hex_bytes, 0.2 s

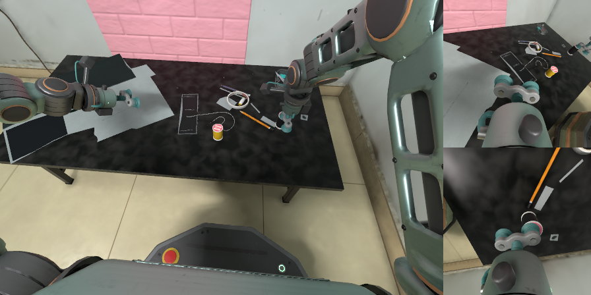R 205 518 438, 0 100 3, 1 -3 100, 0. L -264 441 466, 62 55 56, 68 -2 -73, 40. Camera 612, 0 84 55, 100 0 0

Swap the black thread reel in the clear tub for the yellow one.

85F61285D8A47FE807FFF800800800800800800000
